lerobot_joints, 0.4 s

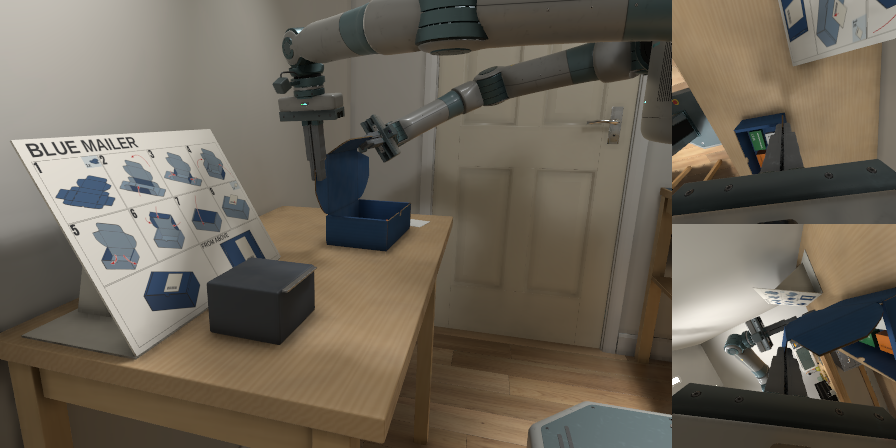R joints 81 38 -110 67 19 58 4, 733 -101 984, 10 99 -2, -55 4 -83, 2. L joints 89 16 -90 51 -82 86 -62, 777 116 928, -5 -15 -99, 99 -12 -3, 2. Torso joints 687. Base. Camera 441 1036 1055, 30 -92 -24, -95 -31 0
{"right_j1.pos": 81.4, "right_j2.pos": 37.9, "right_j3.pos": -109.7, "right_j4.pos": 66.8, "right_j5.pos": 19.2, "right_j6.pos": 58.2, "right_j7.pos": 3.7, "right_grip.pos": 1, "left_j1.pos": 88.9, "left_j2.pos": 15.6, "left_j3.pos": -90.2, "left_j4.pos": 51.0, "left_j5.pos": -82.1, "left_j6.pos": 86.1, "left_j7.pos": -61.9, "left_grip.pos": 1, "t1.pos": 687.2, "forward.pos": 0.0, "left.pos": 0.0, "turn_left.pos": 0.0}

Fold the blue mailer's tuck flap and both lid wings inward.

{"right_j1.pos": 75.4, "right_j2.pos": 38.1, "right_j3.pos": -100.9, "right_j4.pos": 65.5, "right_j5.pos": 10.0, "right_j6.pos": 58.4, "right_j7.pos": -27.7, "right_grip.pos": 0, "left_j1.pos": 88.8, "left_j2.pos": 15.2, "left_j3.pos": -90.1, "left_j4.pos": 50.0, "left_j5.pos": -81.8, "left_j6.pos": 86.6, "left_j7.pos": -62.3, "left_grip.pos": 0, "t1.pos": 687.2, "forward.pos": 0.1, "left.pos": -0.2, "turn_left.pos": 0.0}
